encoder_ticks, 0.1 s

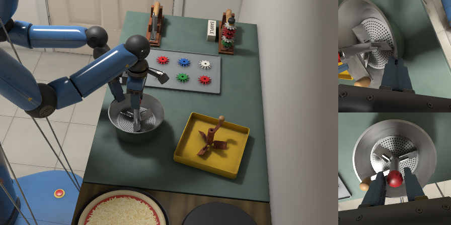R joints -42 21 87 0 -108 -137, 437 102 132, 0 0 -100, -2 -100 0, 37. L joints 4 -25 121 21 -73 46, 366 159 78, 40 -31 -86, -68 53 -51, 3. Torso joints 804. Base. Camera 622 -952 1217, -5 69 -73, 99 14 6
1573,2286,3038,2046,821,486,37,2089,1759,3428,2283,1214,2574,3,804,0,0,2048

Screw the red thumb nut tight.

1574,2286,3038,2047,822,207,22,2082,1767,3427,2269,1196,2588,0,804,0,0,2048
